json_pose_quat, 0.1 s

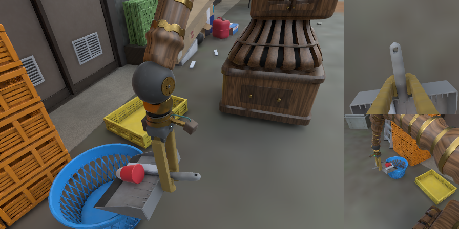R 1052 -218 302, 3 5 -100, 100 3 3, 17. Camera 1401 -10 824, -73 -38 -57, -41 91 -8
{"arm": {"position": [1.052, -0.218, 0.302], "rotation": [0.006, -0.697, -0.716, -0.030], "gripper": 0.017}}

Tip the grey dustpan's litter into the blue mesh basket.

{"arm": {"position": [1.054, -0.234, 0.329], "rotation": [0.060, -0.695, -0.712, -0.082], "gripper": 0.000}}
